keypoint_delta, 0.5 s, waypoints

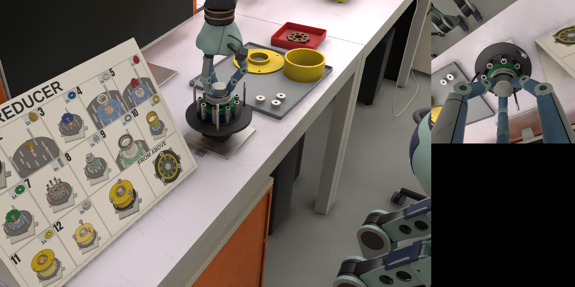R 7 518 871, 0 100 0, -100 0 4, 29, tips 0 -22 147, 20 12 146, -20 11 147. Base. Camera 657, 0 61 79, 100 0 0

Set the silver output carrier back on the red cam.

R500500500517501499483500501t500488500i510506501m490506500
